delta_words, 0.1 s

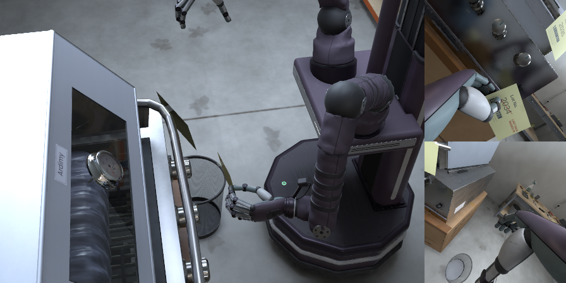R -33 975 1413, 0 100 0, -99 0 -16, 114, tips 15 -24 137, 21 109 141, 4 109 141, -13 110 136, -28 111 118. L 55 1291 1046, -69 4 72, 72 -3 69, 0, tips 19 -53 131, 21 -62 140, 3 -61 139, -13 -81 136, -27 -83 121. Camera 2099, -1 73 69, 100 1 0

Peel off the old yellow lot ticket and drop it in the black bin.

R right 0 tipaway 0 L left 8 down 39 away 65 tipnear 1 cw 3 tipright 1t500495498i500505499m500502499r500500500l500500500
